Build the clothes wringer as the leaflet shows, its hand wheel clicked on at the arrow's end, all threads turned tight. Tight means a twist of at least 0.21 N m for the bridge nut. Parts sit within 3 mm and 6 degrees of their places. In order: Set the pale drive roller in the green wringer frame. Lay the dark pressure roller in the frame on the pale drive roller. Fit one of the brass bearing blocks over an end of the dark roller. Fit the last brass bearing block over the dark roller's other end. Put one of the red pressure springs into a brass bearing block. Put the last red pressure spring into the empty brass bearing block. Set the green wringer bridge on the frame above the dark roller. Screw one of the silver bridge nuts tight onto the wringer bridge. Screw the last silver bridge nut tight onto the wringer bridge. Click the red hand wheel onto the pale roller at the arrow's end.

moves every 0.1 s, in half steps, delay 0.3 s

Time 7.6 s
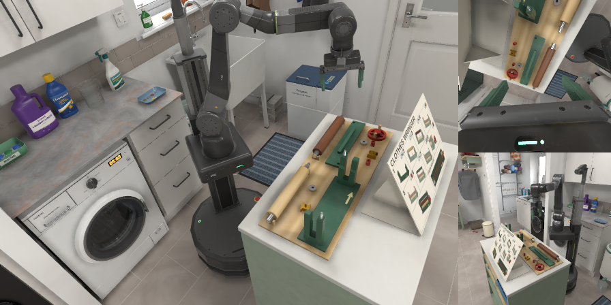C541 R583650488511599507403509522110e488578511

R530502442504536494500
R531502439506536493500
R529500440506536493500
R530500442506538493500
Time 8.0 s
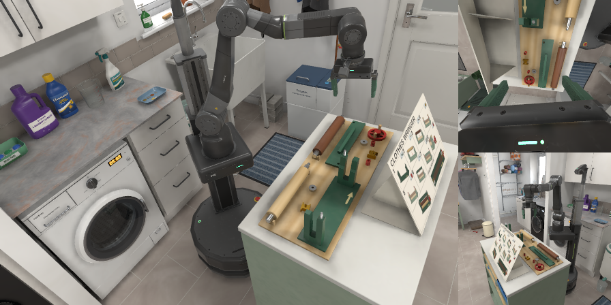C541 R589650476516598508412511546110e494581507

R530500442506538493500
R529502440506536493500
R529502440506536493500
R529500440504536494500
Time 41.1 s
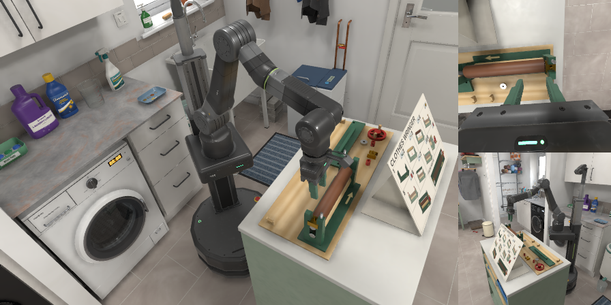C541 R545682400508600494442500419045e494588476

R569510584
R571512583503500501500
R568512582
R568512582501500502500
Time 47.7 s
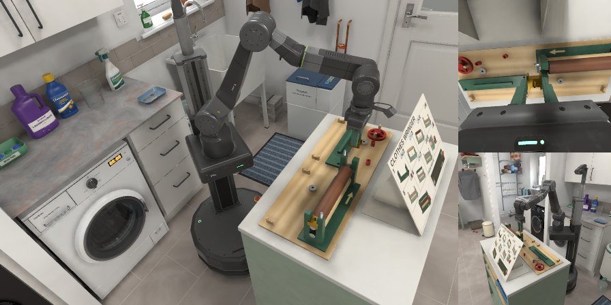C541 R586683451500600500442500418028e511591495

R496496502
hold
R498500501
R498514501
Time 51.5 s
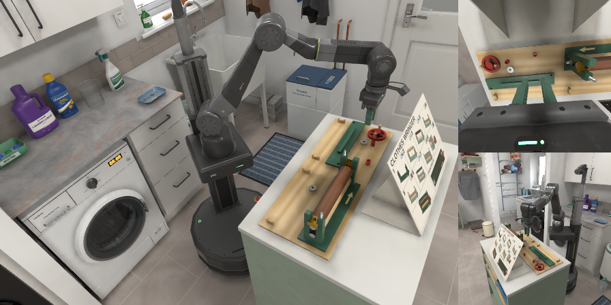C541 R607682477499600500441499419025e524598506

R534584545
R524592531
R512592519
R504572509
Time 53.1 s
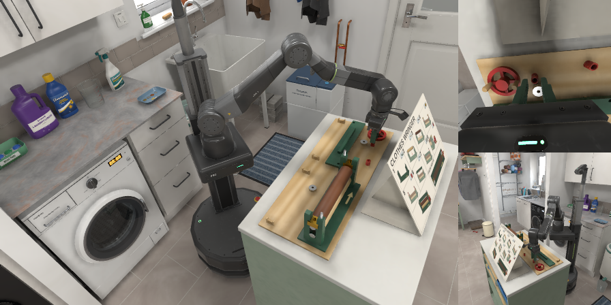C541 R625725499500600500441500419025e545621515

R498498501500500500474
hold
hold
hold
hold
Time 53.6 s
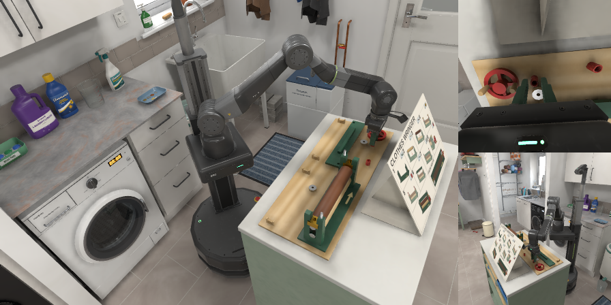C541 R625728499500600500441500419025e546622515

hold
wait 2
R498480501
R496456500
R490430491
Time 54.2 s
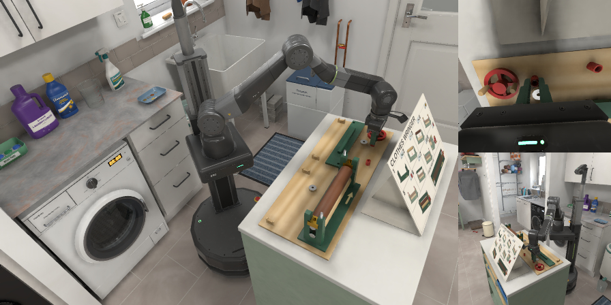C541 R625728499500600500441500419016e546622515

R481416480
R471410467
R461416453
R452428442
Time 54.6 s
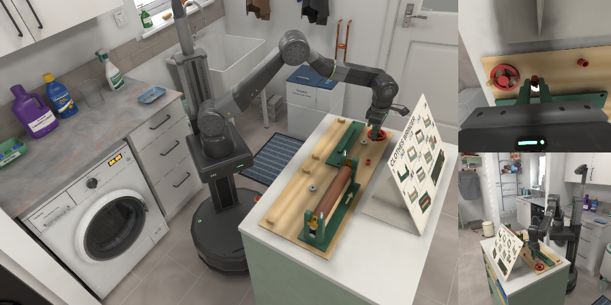C541 R624717498500600500441500419016e543618515

R445440436
R441450431
R439456426
R436462425
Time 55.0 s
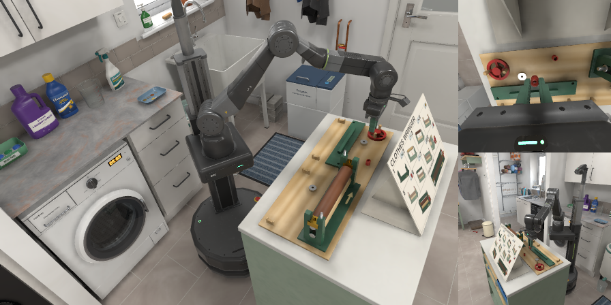C541 R616701489500600500441500419016e533606510

R436468425
R436470423
R436472423
R437472426
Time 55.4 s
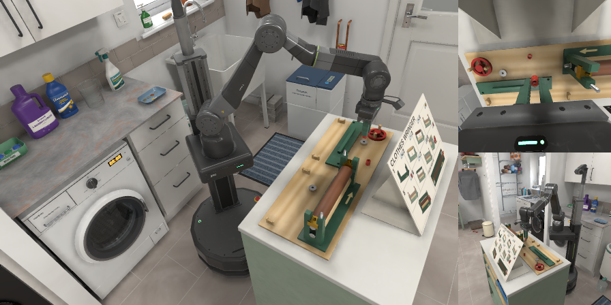C541 R602691471500600500441500419016e523597503

R441474431
R454480447
R471488467
R486494486
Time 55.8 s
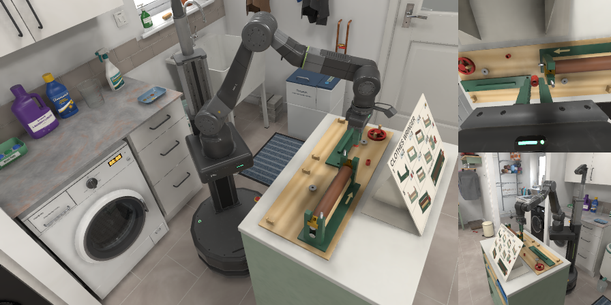C541 R588685454500600500441500419016e514592497

R494496496
hold
hold
R497518503
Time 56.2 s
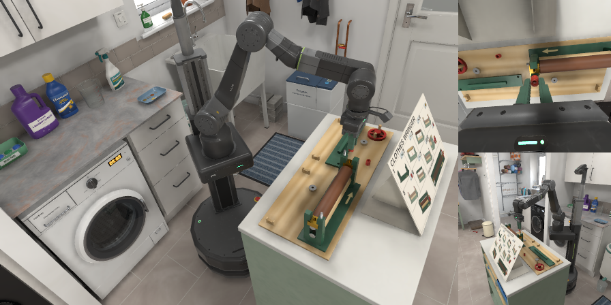C541 R583683447500600500441500419016e510590494

R498536505
R499538503
R498530501499498498500
R496526502
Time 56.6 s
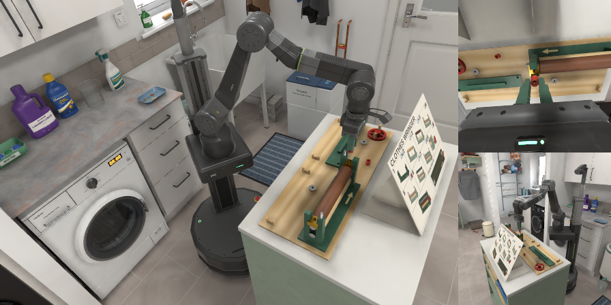C541 R583684447500600500441500419016e510591493

R496524502
R498524501
R498522501
R498512501
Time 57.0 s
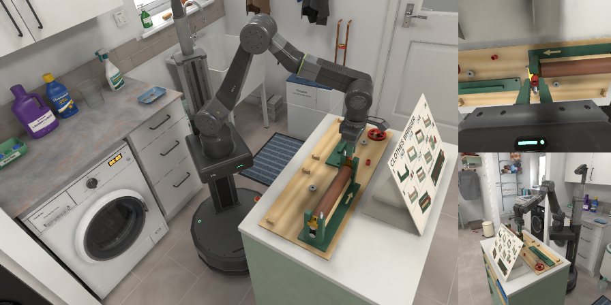C541 R583693448500600500442500418016e513592493

hold
hold
R496498502500500500516
hold
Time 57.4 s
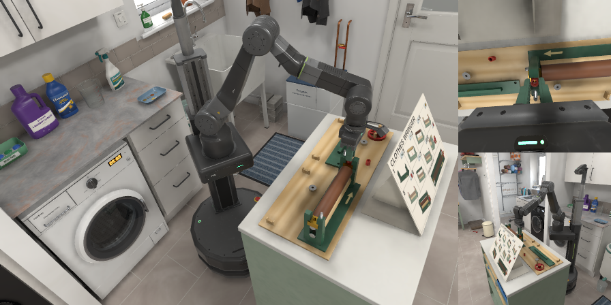C541 R583697448500600500442500418016e514594492

hold
hold
hold
hold
R499478503
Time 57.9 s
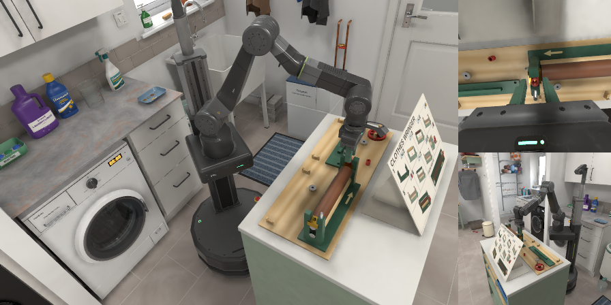C541 R583697448500600500442500418032e514594492

R504458505
R525448524
R550452547
R567470563
R576492568
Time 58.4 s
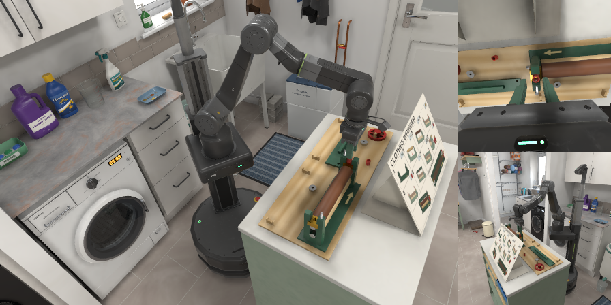C541 R584692448500600500442500418032e513593493

R572520565
R563544558
R548570543
R532588530
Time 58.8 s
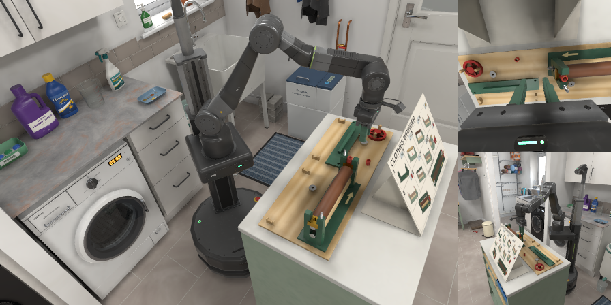C541 R600687462500600500442500418032e519595498

R518596518
R509592511
R502570506
R499546503
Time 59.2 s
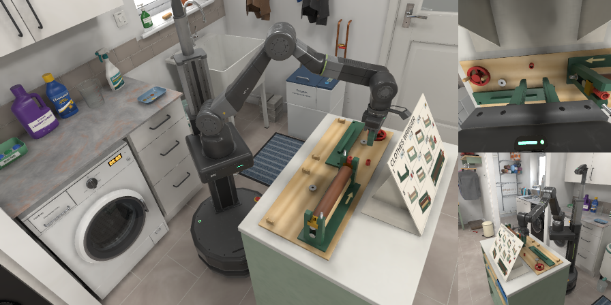C541 R609701470500600500442500418032e530604501

R496522502
hold
hold
hold
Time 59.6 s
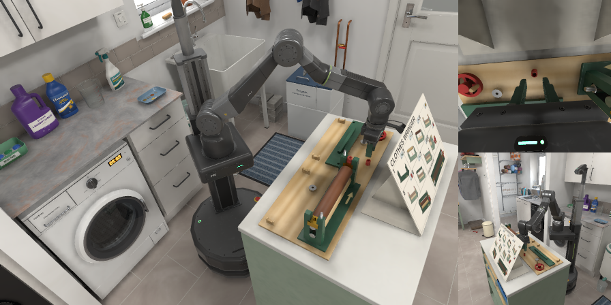C541 R611718472500600500442500418032e537611501

R500518500
R500538500500502500500
R500544500
R498536501
R498520501
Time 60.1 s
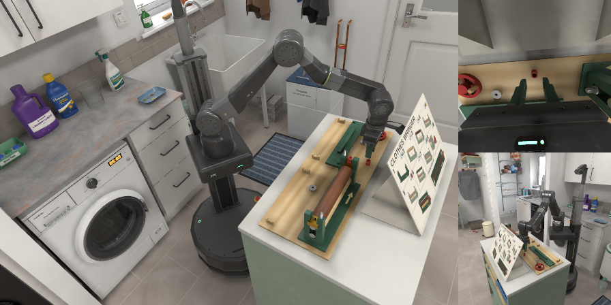C541 R611719472500600500442500418032e537612501

R496506502
hold
R498498501500500500468
hold
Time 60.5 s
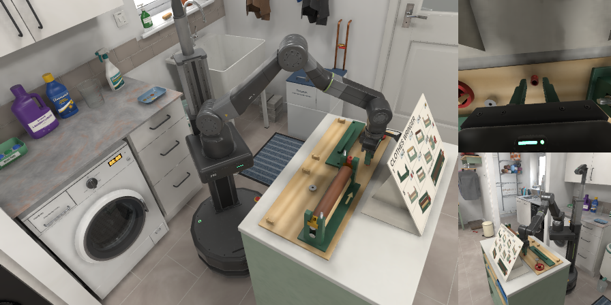C541 R611728472500600500441500419032e541616500

hold
hold
hold
hold
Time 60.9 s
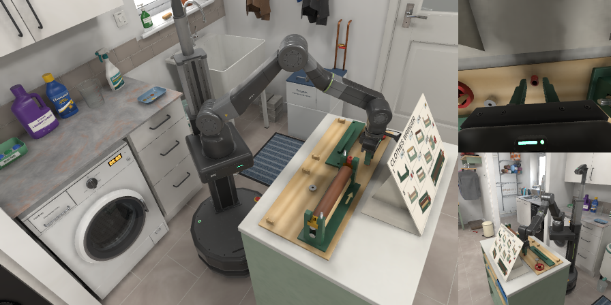C541 R611728472500600500441500419030e541616500

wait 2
R497478499
R497454499
R494426496
R490408491
R482400483
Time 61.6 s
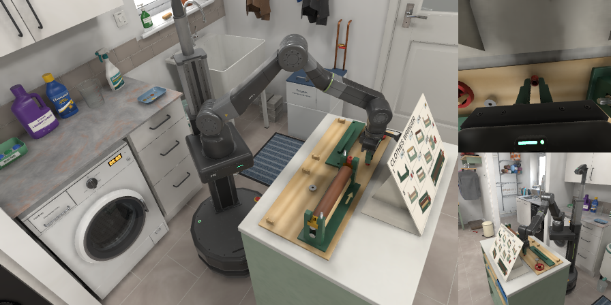C541 R611727472500600500441500419016e540615501

R474402474
R464408461
R455416449
R447432440
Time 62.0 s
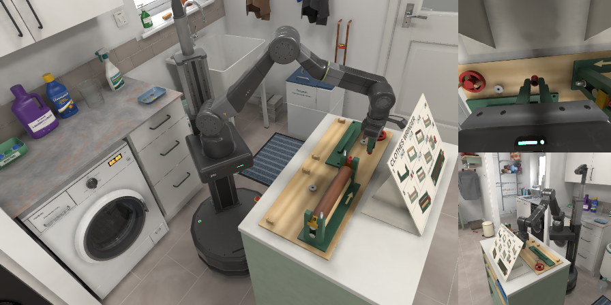C541 R609708470500600500441500419016e532607501

R439446432
R435460427
R431472422
R430482421
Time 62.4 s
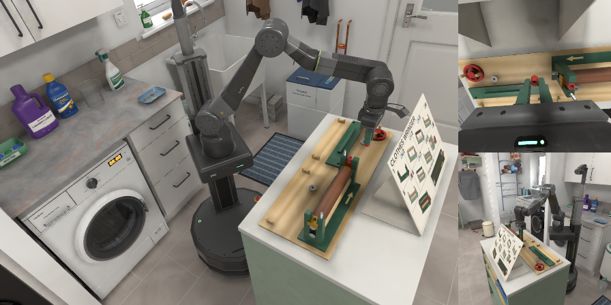C541 R602691461500600500441500419016e522598497

R430488421
R430492421
R430492419
R428492419
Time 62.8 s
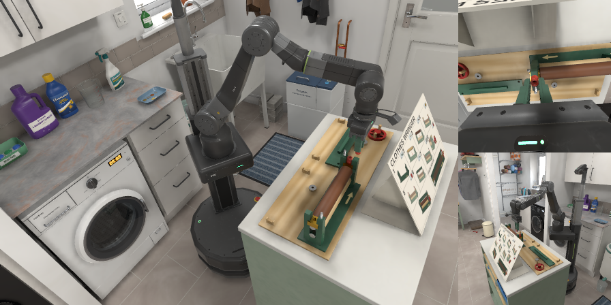C541 R586683442500600500441500419016e513593490

R429492421
R429492421
R430494421
R428496419
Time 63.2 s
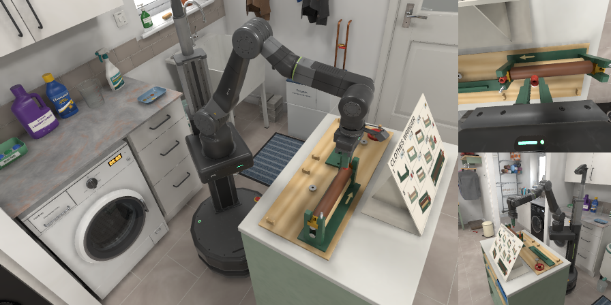C541 R571682423500600500441500419016e507592483

R428496419
R431498422
R437502431
R453508448
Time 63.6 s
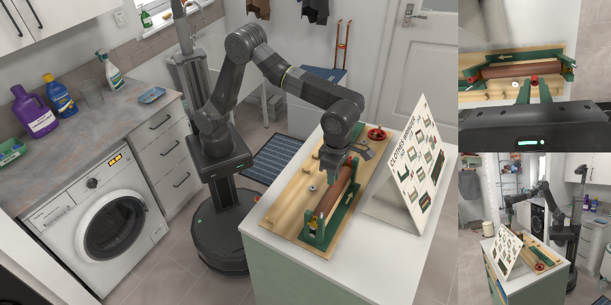C541 R555681405500600500441500419016e501592475

R470512469
R486506486
hold
hold
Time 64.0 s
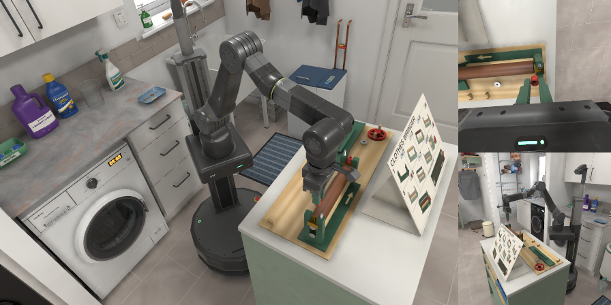C541 R543681391500600500441500419016e498594467

hold
hold
hold
hold
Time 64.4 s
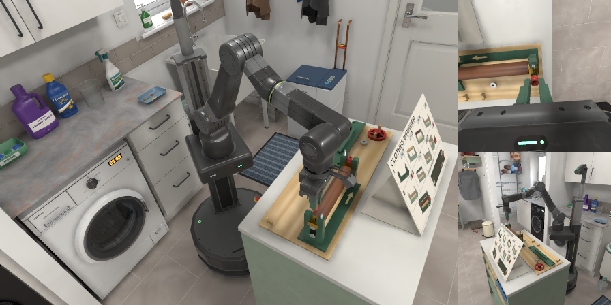C541 R540683388500600500441500419016e497595465

R499500503
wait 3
R499516503
R499534503
R499538503500498500500
R499530503
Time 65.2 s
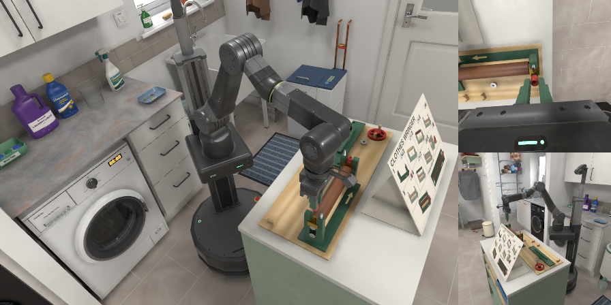C541 R541683388500600500441500419016e498595465

R499524503
R496522502
R496522502
R498522501
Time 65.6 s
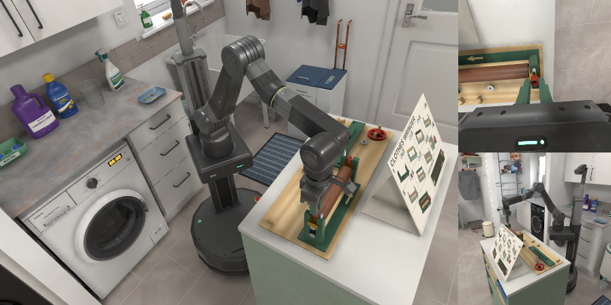C541 R541690389500600500442500418016e499597464

R499514503
hold
hold
hold
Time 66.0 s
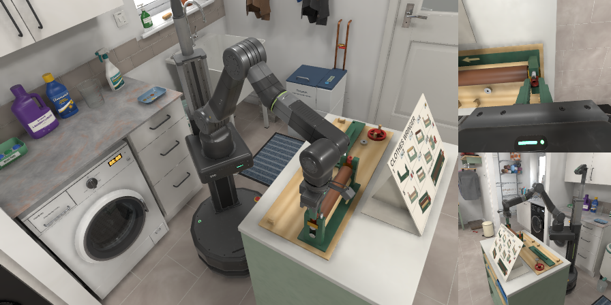C541 R541695389500600500442500418016e500598462

R498498501500500500516
hold
hold
hold
hold
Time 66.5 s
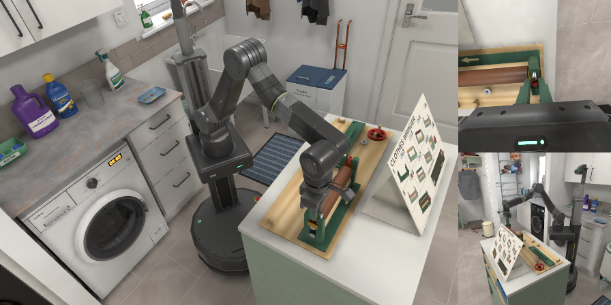C541 R541696389500600500442500418016e500598462

hold
R498480501
R500458504500496500500
R506438519499484498503
R516430539499472498500
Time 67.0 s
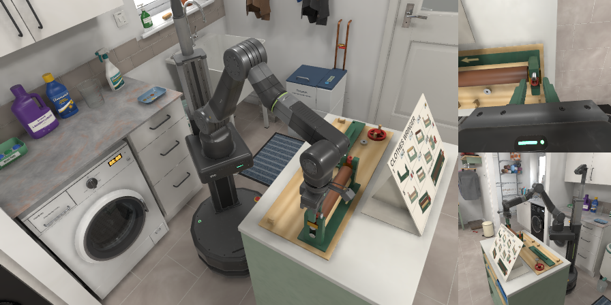C541 R541696389500600500442500418032e500598462

R528440562500466500500
R537460578501464502500
R540478587500466500500
R543490593500468500500
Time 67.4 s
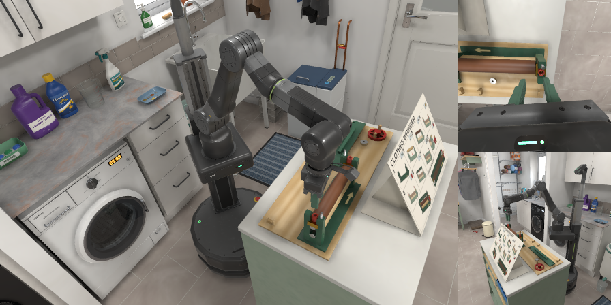C541 R543685393501600500452500412034e498594468

R543498595500470500500
R543504595502472499500
R543508595502474499500
R543508595500472500500
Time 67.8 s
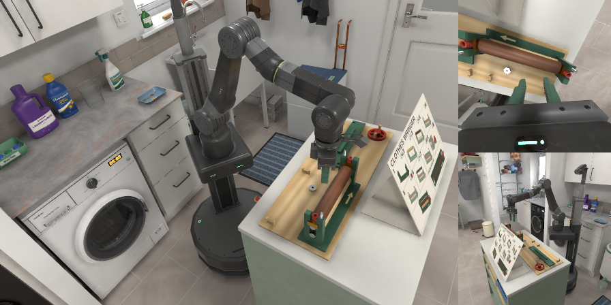C541 R552679411500600499476499403035e498588480

R543508593500472500500
R543510593502474499500
R543510593502474499500
R543510593502474499500
